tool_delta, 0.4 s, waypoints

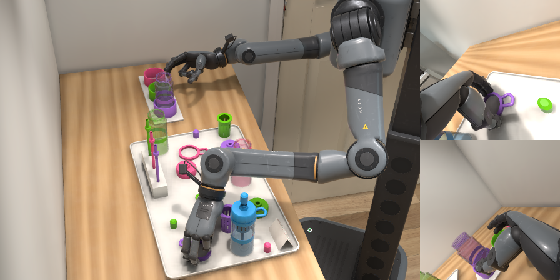R -98 1081 1624, -57 25 -78, -81 0 59, 75, tips 17 1 123, 28 93 125, 6 93 125, -13 40 67. L -33 1162 989, 0 100 0, 33 0 94, 55, tips 17 -11 124, 27 -82 125, 6 -83 124, -13 -41 59. Camera 1183, 0 64 77, 100 0 0

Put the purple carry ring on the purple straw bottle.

R500500500500500500501t500500500i500500500m500500500r500500500 L502502473501500502485t500493499i500504500m500506499r500499499
